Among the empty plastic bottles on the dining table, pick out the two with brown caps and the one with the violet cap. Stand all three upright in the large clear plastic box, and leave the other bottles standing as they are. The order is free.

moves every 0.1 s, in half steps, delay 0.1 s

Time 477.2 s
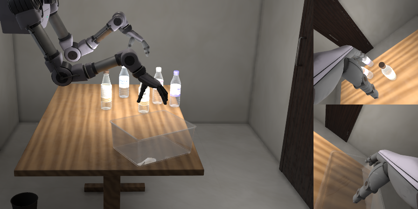C519 R499646694500600500600500508096t515488623i526605624m505606625r484606622l460602603e398620697 L475621828500600500400500492096t515512623i526395624m505394625r484394622l460398603e386619814

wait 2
Lr501511501l501502501
Lr504542494l505524507
Lr505563467l511553495
Lr503550447l512560467
Lr501521458l507537454
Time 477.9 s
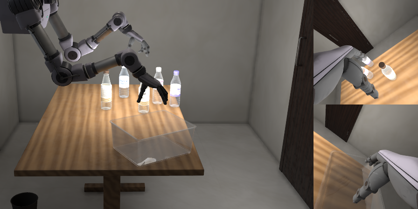C519 R499646694500600500600500508096t515488623i526605624m505606625r484606622l460602603e398620697 L475621828500600500400500492096t515512623i526395624m505394625r489451602l469440605e386619814

Lr500503480l501509466
Lr500501493l499498485
Lr500500495l500499494
R500488500 L491504510t500497501i500503501m500504500
R500470500 L478508525t500493501i499507501m500507500
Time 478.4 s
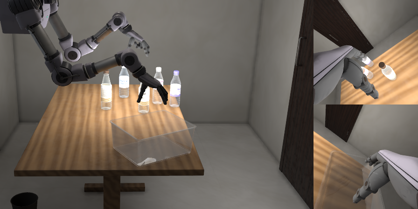C519 R499646694500600500600500508096t515488623i526605624m505606625r484606622l460602603e398620697 L475621828500600500400500492096t515512623i526395624m505394625r489461567l473462561e386619814

R501454502 L461514542500502500500t500490501i499510501m500510500
R500444500 L452520555500504500500t500489500i499510500m500511500
R498448501 L449520558t500490500i499509500m500511500
R500456500 L450520556500502500500t500498500i500500499m500501500
R501474502 L456516545500502500500t500485500i499507500m500508499r500500498l500500498
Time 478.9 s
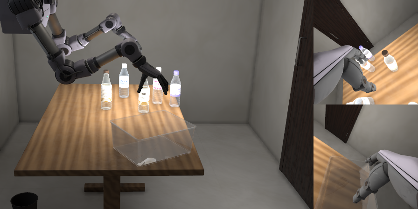C519 R499633694500600500600500508096t515488623i526605624m505606625r484606622l460602603e402617698 L462626842500600501400500494073t515497624i525409626m505409625r489460566l473462560e364613840

R500490500 L466512534t500497500i500501500m500502500r500499500l500500499
L481508521498502501500t500498500i500504500m500504500r500500501
L493504509t500503500r500500501l500500501
hold
L500500500i500501500
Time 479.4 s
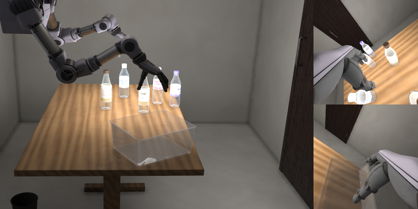C519 R499631694500600500600500508096t515488623i526605624m505606625r484606622l460602603e403617698 L458628847499600500400499495065t515493625i524413625m505413625r489460566l473462559e356605851

hold
B495499500
B483495500
B469489500
B457485500
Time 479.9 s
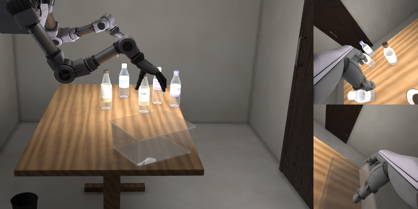C519 R495631692500600500600500508096t515488623i526605624m505606625r484606622l460602603e400617697 L453628846500600500400500495065t515493625i524414625m505413625r489460566l473462560e353605850

B450484500
B452485499
B460487499
B472491500
B487496500
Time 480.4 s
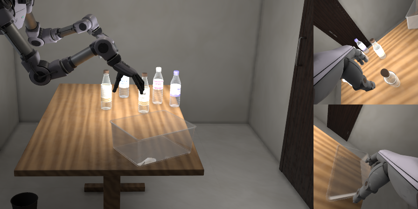C519 R471632682500600500600500508096t515488623i526605624m505606625r484606622l460602603e377617687 L430628835499600500400499495065t515493625i524414625m505413625r489460566l473462560e330605841

hold
hold
hold
hold
hold
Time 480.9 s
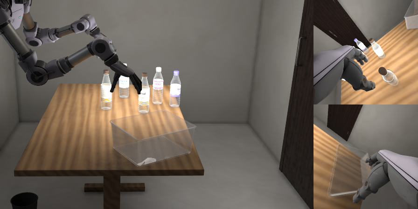C519 R470631681500600500600500508096t515488623i526605624m505606625r484606622l460602603e374617686 L428628835500600500400500495065t515493625i524414625m505413625r489460566l473462560e326605839

L504518483t500499500i500501500m500501500
L505540465t500496500i500505500m500505500
L506562458
L505572465t500496500i500505500m500505500
L504564479t500496500i500505500m500505500
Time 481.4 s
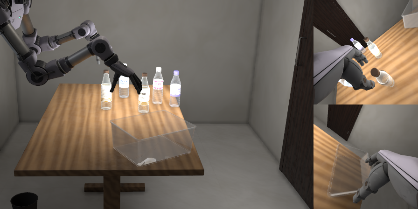C519 R470631681500600500600500508096t515488623i526605624m505606625r484606622l460602603e374617686 L430638828500600500400499495057t515490625i524418625m505418625r489460566l473462560e328614827

L501548491t500496500i500505500m500505500
L499526498t500496500i500505500m500505500
Lt500496500i500505500m500505500
L500500500t500496500i500505500m500505500
Lt500496500i500505500m500505500
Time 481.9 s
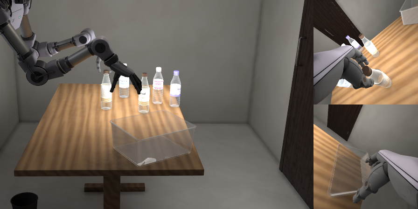C519 R470631681500600500600500508096t515488623i526605624m505606625r484606622l460602603e374617686 L430647826499600500400499495044t515484625i523426625m505425625r489460566l473462560e328619818

Lt500496500i500505500m500505500
Lt500495500i500505500m500505500
Lt500495500i500505500m500505500
Lt500495500i500505500m500505500
Lt500495500i500505500m500505500
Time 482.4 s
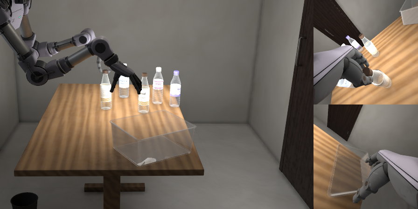C519 R470631681500600500600500508096t515488623i526605624m505606625r484606622l460602603e374617686 L430647826499600500400499495029t515477625i522433625m505433625r489460566l473462560e328619818

Lt500495500i500505500m500505500
Lt499500500i500505500m500500499
L500496500t500496499i500501499m500502499
L500476500t500491498i500502499m500504499r500500499l500500499
L503450501t501488498i500503499m500505499r500500497l500500497
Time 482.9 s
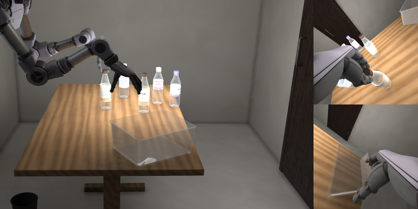C519 R470631681500600500600500508096t515488623i526605624m505606625r484606622l460602603e374617686 L430646826499600500400499495025t515476625i522437625m505435625r489460566l473462559e328619818

L505426507500498500500
L508410510499498498500t501491498i500504499m500506498r500500497l500500497
L513404514r500500497l500500498
L513406516500498500500r500500497l500500498
L516412517
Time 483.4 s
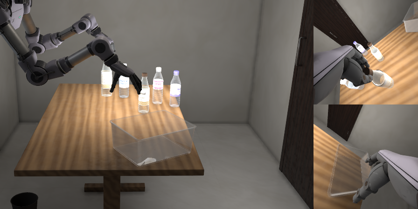C519 R470631681500600500600500508096t515488623i526605624m505606625r484606622l460602603e374617686 L432624828501600500400501494023t515474625i522437625m505435626r489460562l473462555e333613828

L516418517500498500500r500499497l500499498
L513436514500498500500
L508454510
L504476505r500499498l500499498
hold
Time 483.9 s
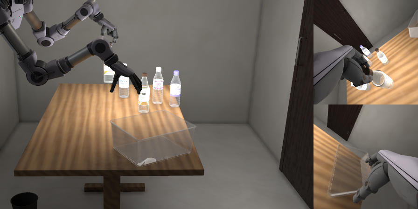C519 R470631681500600500600500508096t515488623i526605624m505606625r484606622l460602603e374617686 L435606832501600500400501493023t515474625i522437625m505435626r488459558l473461553e342604837

hold
hold
hold
hold
B501500499
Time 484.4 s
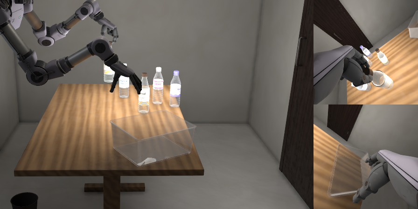C519 R470631681500600500600500508096t515488623i526605624m505606625r484606622l460602603e374617686 L435606832501600500400501493023t515474625i522437625m505435626r488458557l472461551e343603838

B502496493
B504487482
B506478468
B508469455
B510462444
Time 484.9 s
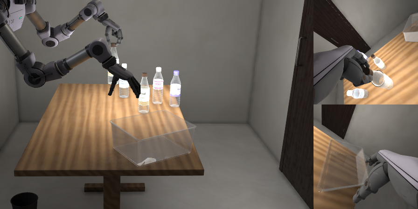C519 R469631665500600500600500501096t515488623i526605624m505606625r484606622l460602603e374617679 L445606818501600500400501499023t515474625i522437625m505435626r488458557l472461551e351603832

B511456435
B512453430
B512450426
B512449425
B512450426
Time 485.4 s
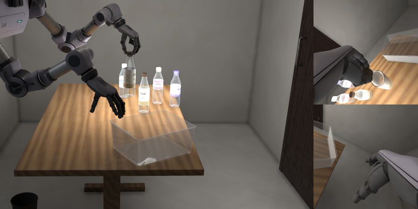C519 R454631598500600500596500473096t515488623i526605624m505606625r484606622l460602603e365617636 L473606751500600500404500528023t515474625i522437625m505435626r488458557l472461551e389604788

L498500501 B512453430
B511458438
B509463446
B507470456
B505480469
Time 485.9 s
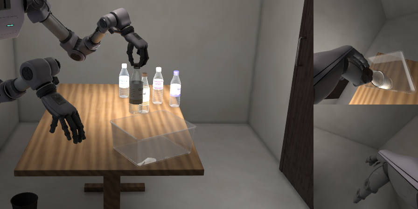C519 R428631549500600500588500452096t515488623i526605624m505606625r484606622l460602603e350617606 L481606694500600500412500548023t515474625i522437625m505435626r488458557l472461551e407604749

B504489482
hold
hold
hold
hold
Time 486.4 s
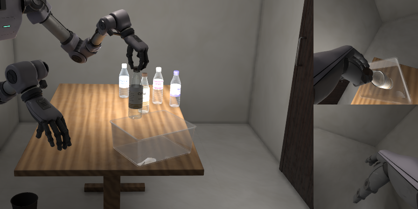C519 R424631544500600500586500450096t515488623i526605624m505606625r484606622l460602603e348617602 L481606687501600500414501551023t515474625i522437625m505435626r488458557l472461551e409604744

hold
hold
hold
hold
hold
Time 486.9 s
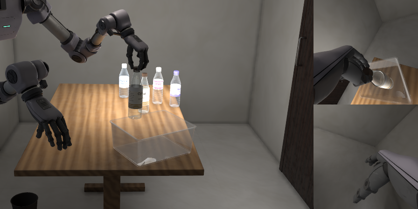C519 R424631544500600500586500450096t515488623i526605624m505606625r484606622l460602603e348617602 L481606687501600500414501551023t515474625i522437625m505435626r488458557l472461551e409604744

hold
hold
L500526500
L500558500
L497586499
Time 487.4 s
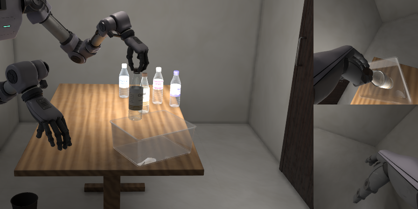C519 R424631544500600500586500450096t515488623i526605624m505606625r484606622l460602603e348617602 L482610687500600500414501551023t515474625i522437625m505435626r488458557l472461551e408604744

L499598498
L499606498
L499604498t500490498i500505499m500507497r500499499l500499500
L500588500t501489498m500508497
L500570500t501488497i500506498
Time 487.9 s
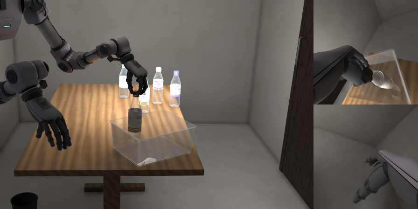C519 R424631543500600500586500450096t515488623i526605624m505606625r484606622l460602603e348617602 L481637686500600500414500551023t515474625i522438625m505435626r488457556l472460551e396615739

L500546500l500500499
L500528500501498502500t500491498i500503499m500506498
L500510500
L500502500500500500500
Ll500500501
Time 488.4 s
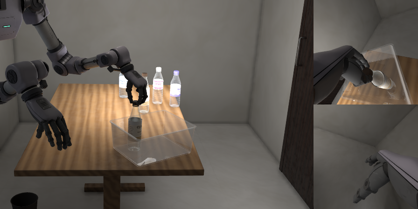C519 R424631543500600500586500450096t515488623i526605624m505606625r484606622l460602603e348617602 L481646686500600500414500550023t515475625i522438625m505436626r488457556l472460551e391618735

hold
Lt500493499i500503499m500505498
L500500500500498500500t500498500i500501500m500502500l500500499
L500500500500496500500t500501500i500499500m500499500
hold
Li500499500m500499500
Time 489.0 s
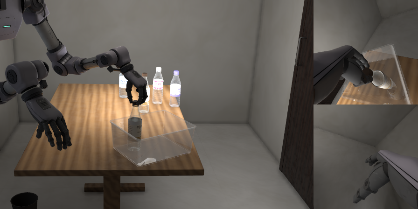C519 R424631543500600500586500450096t515488623i526605624m505606625r484606622l460602603e348617602 L481646686500600500413500549026t515476625i522437625m505435626r488457556l472460550e391618735

Lt500501500i500499500m500499500
Lt500503500i500497500m500497500
Lt500506500i501492500m500492500r500501503l500501503
Lt500508500i501488500m500490500r500501505l500501504
Lt500509499i501487500m500489499r500501505l500501504
Lt500510500i501488500m500490499r500501505l500501505
Lt500510500i501489500m500490500r500501505l500501504
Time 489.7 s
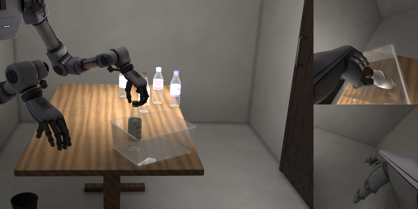C519 R424631543500600500586500450096t515488623i526605624m505606625r484606622l460602603e348617602 L481646687500600500413500549046t515485625i523424626m505423626r488458560l473461554e391618735

Lt500506500m500493500r500501504l500501504
Lt500502500
L500498500
L500476500500498500500
L503450501
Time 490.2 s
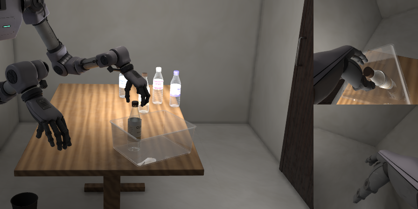C519 R424631543500600500586500450096t515488623i526605624m505606625r484606622l460602603e348617602 L481646687500600500413500549065t515493625i524413626m505413625r489460565l473462559e391618735

L515426505500496500500
L530416509500496500500
L557440517500496500500
L584474525500496500500
L599498528500494500500
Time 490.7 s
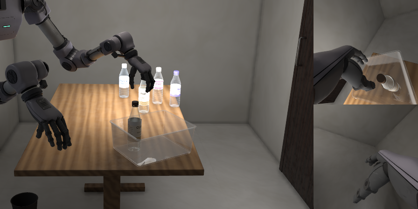C519 R424631544500600500586500450096t515488623i526605624m505606625r484606622l460602603e348617602 L488629689500600500411500546065t515493625i524413626m505413625r489460566l473462559e402612738

L602506531
L599508530502496499500
L599508530501494497500
L596508527501494497500
L587508526
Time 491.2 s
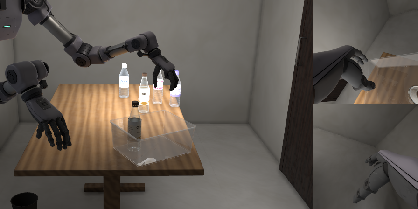C519 R424631543500600500586500450096t515488623i526605624m505606625r484606622l460602603e348617603 L515630697499600500409499542065t515493625i524413626m505413625r489460566l473462559e419604728

L572508522501498497500
L553506517501496497500
L530504509
hold
hold
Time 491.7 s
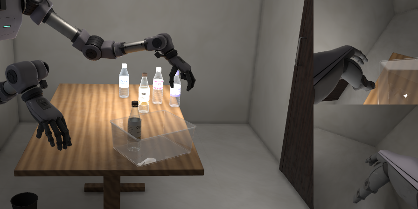C519 R424631543500600500586500450096t515488623i526605624m505606625r484606622l460602603e348617603 L532631702500600500408500539065t515493625i524413626m505413625r489460566l473462559e431593718

hold
hold
B500505504
B502515511
B503527520
